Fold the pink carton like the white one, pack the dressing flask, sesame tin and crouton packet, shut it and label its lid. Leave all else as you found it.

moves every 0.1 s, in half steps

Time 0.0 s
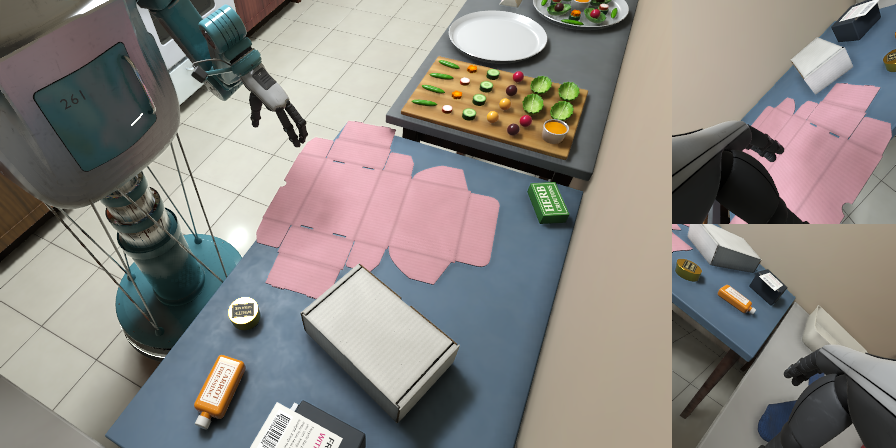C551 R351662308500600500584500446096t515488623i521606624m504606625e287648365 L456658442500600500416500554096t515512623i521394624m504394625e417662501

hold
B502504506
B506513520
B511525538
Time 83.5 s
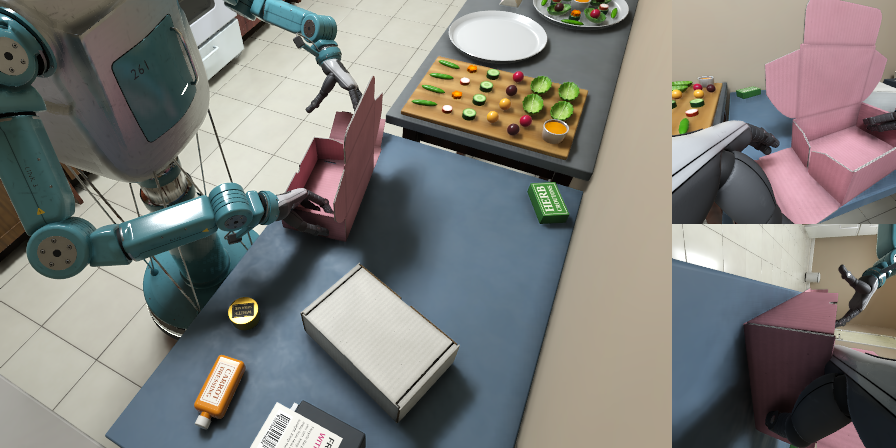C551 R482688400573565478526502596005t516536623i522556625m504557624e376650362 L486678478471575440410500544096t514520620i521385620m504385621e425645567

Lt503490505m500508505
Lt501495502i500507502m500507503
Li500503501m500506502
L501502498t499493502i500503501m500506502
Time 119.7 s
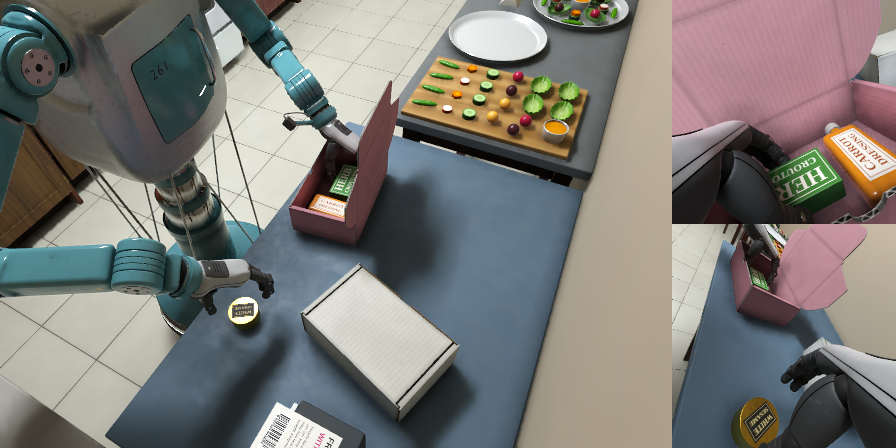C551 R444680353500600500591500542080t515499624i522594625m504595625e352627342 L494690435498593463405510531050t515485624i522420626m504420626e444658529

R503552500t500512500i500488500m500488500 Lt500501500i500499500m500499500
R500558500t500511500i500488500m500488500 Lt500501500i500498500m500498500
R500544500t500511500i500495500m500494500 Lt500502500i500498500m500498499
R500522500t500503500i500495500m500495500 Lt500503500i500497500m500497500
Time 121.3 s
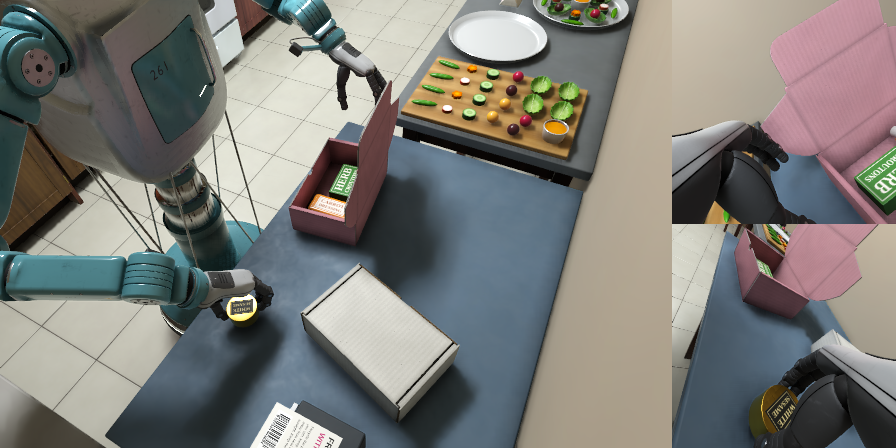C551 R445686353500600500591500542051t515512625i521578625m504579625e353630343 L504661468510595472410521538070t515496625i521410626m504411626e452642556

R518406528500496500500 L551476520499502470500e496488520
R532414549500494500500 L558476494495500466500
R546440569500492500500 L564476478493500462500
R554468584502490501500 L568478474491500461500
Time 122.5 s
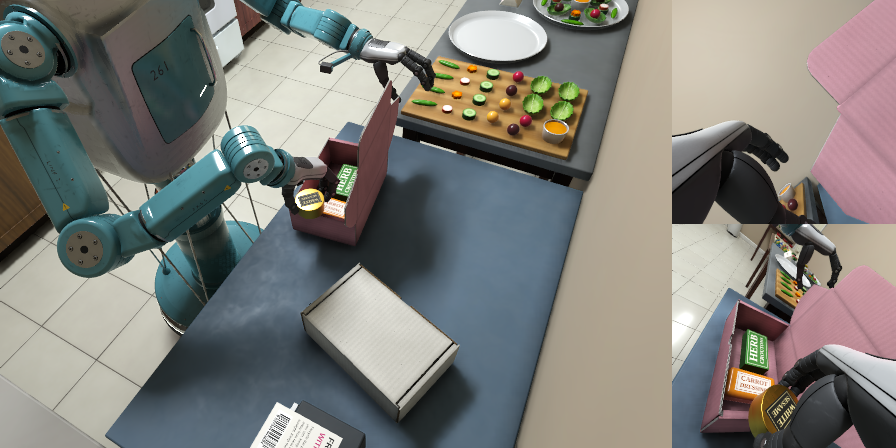C551 R477668403500600500580500560050t516513624i521578625m504579625e398643359 L529651463554577465431564535070t515496625i521410626m504411626e451647550

R550518574498490499500
R533542547
R517558523501498498500
R506560508
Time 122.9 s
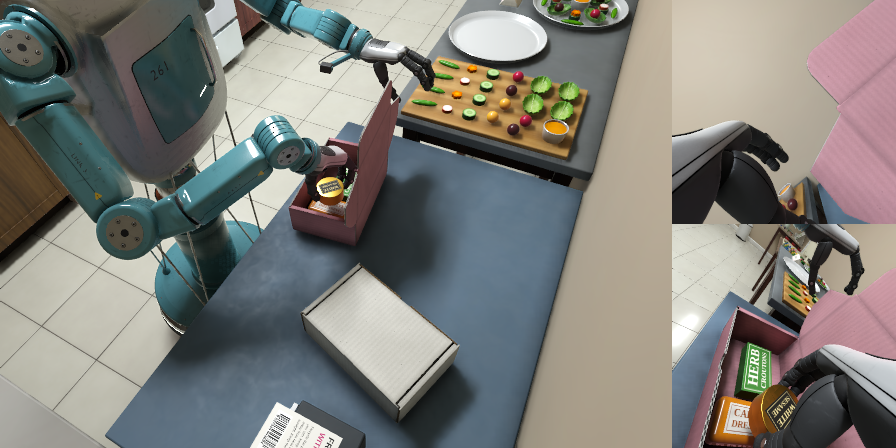C551 R485675415499600500577501564050t516513624i521578625m504579625e406645367 L529651463554577465431564535070t515496625i521410626m504411626e451647550

R503550500
R501536498
R500520500
hold
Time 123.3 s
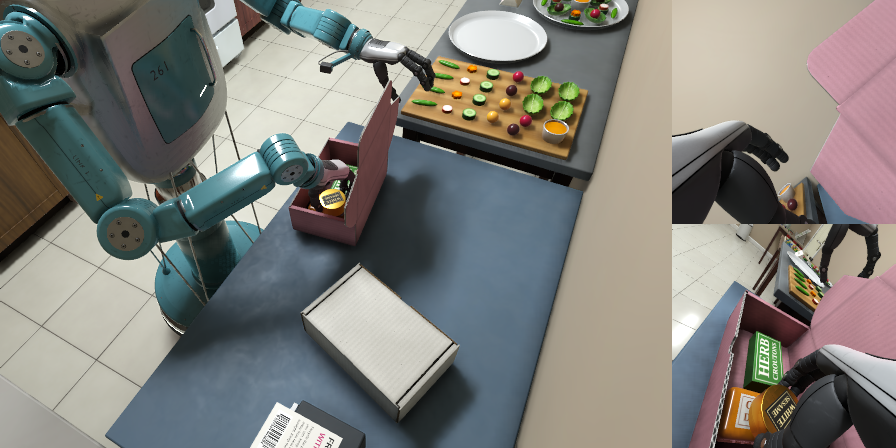C551 R485683415500600500577500564050t516513624i521578625m504579625e404647369 L529651463554577465431564535070t515496625i521410626m504411626e451647550

R500502500
hold
hold
Rt500507500i500495500m500497500 Lt500495500i500503500m500506500
Rt499500500i500499500m500500501 Lt500490500i500508500m500511500
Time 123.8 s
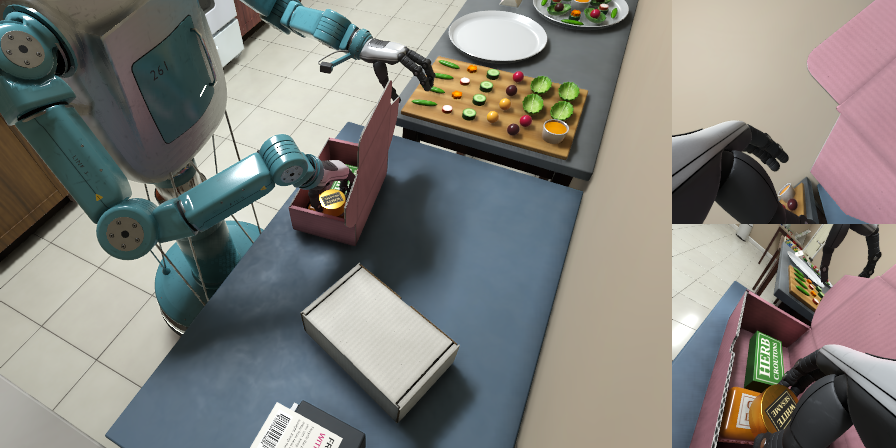C551 R485683415500600500577500564051t516512624i521578625m504579625e404647369 L529651463554577465431564535069t515495625i521411626m504412626e451647550

Rt500499500i500501500m500501500 Lt500489500i500509500m500511500
Rt500499500i500502500m500502500 Lt500497500i500509500m500505500
Rt500498500i500502500m500503499 Lt500497500i500503500m500503500
Rt500497500i500503500m500503500 Lt500497500i500504500
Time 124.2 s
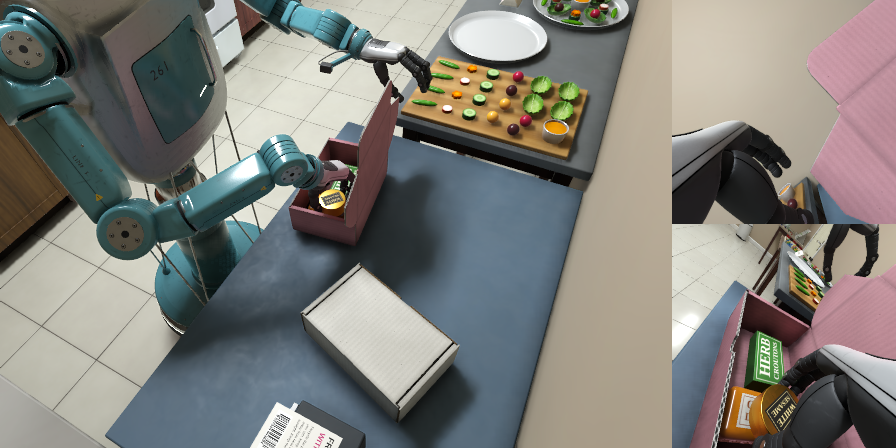C551 R485684415500600500577500564055t516510624i521580626m504581626e404647369 L529651463554577465431564535051t515487625i521421626m504421626e451647550

Rt500492500i500509500m500509500 Lt500497500
Rt500493500i500510500m500509500 Li500504499m500501499
Rt500495500 Li500501500
hold
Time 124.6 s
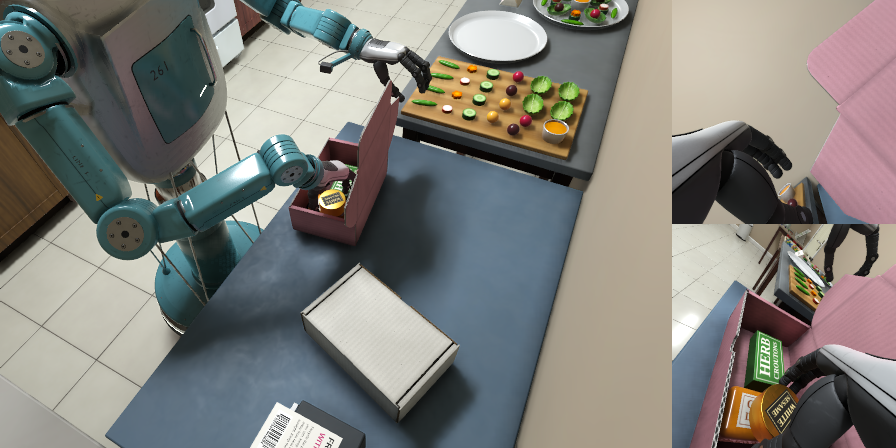C551 R485684415500600500577500564071t516503625i522590626m503590626e404647369 L529651463554577465431564535046t515484625i521424625m504423625e451647550

Li500499500
Rm501500500 Lm500499501
R500476500
R498436499t500501500
R493416486500502497500
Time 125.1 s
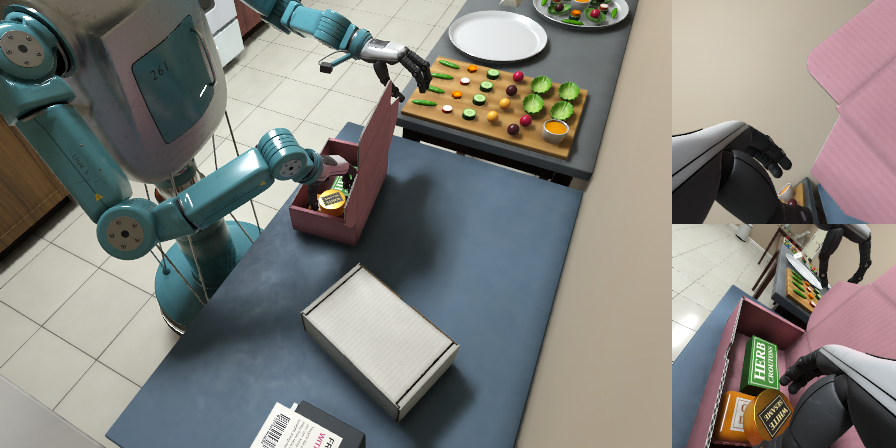C551 R485677414500600500577500564073t515503624i522591626m504590625e405646368 L529651463554577465431564535046t515484625i521423626m504422626e451647550

R483422467499508492500
R470442443500516487500
R456460420500524482500e421504451
R450472404500526479500e398504449
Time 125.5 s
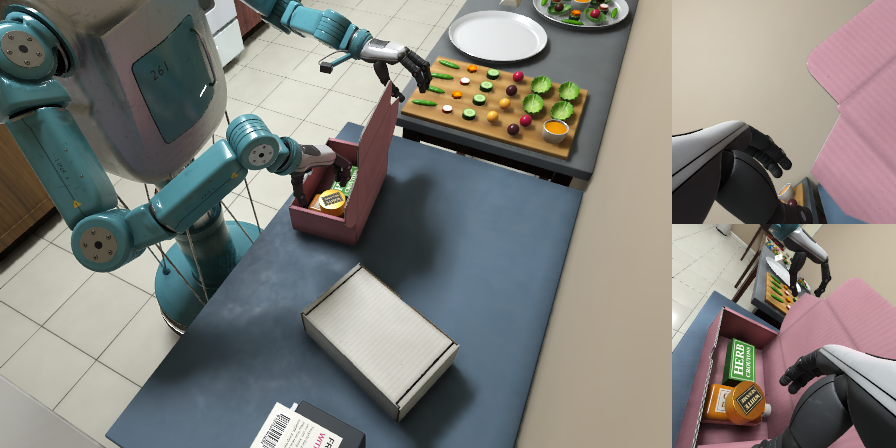C551 R480664403510600500583492555072t516503624i522591626m504590625e396644359 L529651463554577465431564535046t515484625i521423625m504422626e451647550

R449476400501528477500
R455476406501528477500
R465478415501528477500
R485480432504528477500
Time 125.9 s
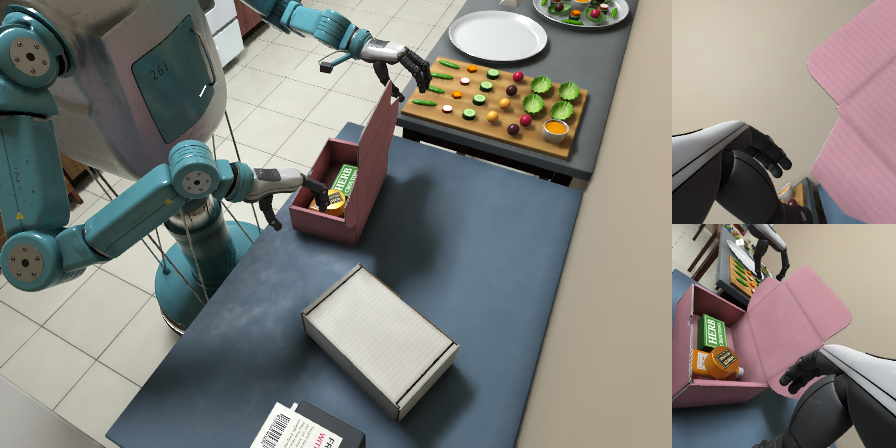C551 R471659383526596497590477537072t516503624i522591626m504590625e374642350 L529651463554577465431564535046t515484625i521423625m504422626e451647550

R506482447507528477500
R526484464508528475500
R544486480511530475500
R554488489511530475500
